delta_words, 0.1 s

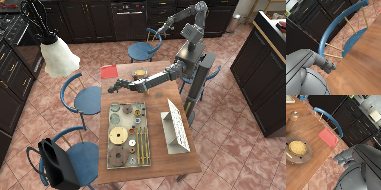R 190 1123 1566, 0 100 0, -98 0 -22, 81, tips 13 -10 103, 18 89 104, 3 90 105, -11 90 102, -24 88 86. L -300 1384 1027, -1 100 1, 99 1 -12, 66, tips 13 0 104, 19 -79 107, 5 -79 105, -8 -34 55, -18 -33 50. Base. Camera 1516, 0 81 58, 100 0 0

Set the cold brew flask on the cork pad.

R right 0 L right 3 up 2 near 66 tipaway 0 close 1t500495501i500494499m500503500l500500500 B500500500
